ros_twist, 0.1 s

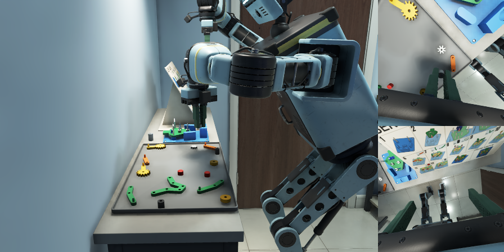R 398 -169 1145, 0 0 -100, 0 -100 0, 110. L 427 214 919, -1 0 -100, -84 -55 0, 12. Base. Camera 406 1185 1181, 6 -96 -27, -100 -5 -3

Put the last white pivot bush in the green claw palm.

right_twist: {linear: {x: 0.000, y: 0.000, z: 0.000}, angular: {x: 0.00, y: 0.00, z: 0.00}}
right_gripper: {position: 0.110}
left_twist: {linear: {x: 0.069, y: -0.242, z: 0.003}, angular: {x: -0.03, y: -0.02, z: -0.85}}
left_gripper: {position: 0.000}
cmd_vel: {linear: {x: 0.000, y: 0.000}, angular: {z: 0.00}}
